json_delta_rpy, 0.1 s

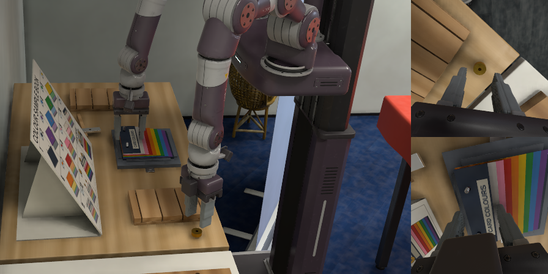R 421 3 53, 1 -1 -100, -100 0 -1, 56. L 304 405 58, -1 -1 -100, -48 88 -1, 43. Base. Camera 627 1668 996, -22 -85 -49, -98 20 9

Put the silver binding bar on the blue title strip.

{"right": {"position": {"x": 4.4, "y": -3.8, "z": 10.8}, "rotation": {"roll": -0.4, "pitch": 0.2, "yaw": 3.5}, "grip": 0.63}, "left": {"position": {"x": -0.5, "y": 0.8, "z": -9.4}, "rotation": {"roll": -0.1, "pitch": 0.1, "yaw": 0.5}, "grip": 0.42}}
